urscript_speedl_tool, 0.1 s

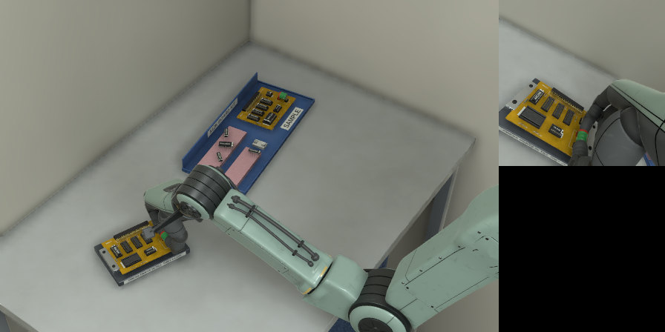R -146 1163 1007, 0 100 1, -50 -1 87, 5, tips 23 38 129, 25 72 131, 8 53 80, -14 50 71. Base. Camera 1193, 0 69 72, 100 -1 0

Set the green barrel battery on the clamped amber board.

speedl(in_tool([0.000, 0.001, 0.015, 0.00, 0.00, 0.00]), a=5)
rq_move(255)
set_thumb([0.000, 0.000, 0.000])
set_index([0.000, 0.000, 0.000])
set_middle([0.000, 0.000, 0.000])
set_ring([0.000, 0.000, 0.000])
set_base([0.000, 0.000, 0.00])
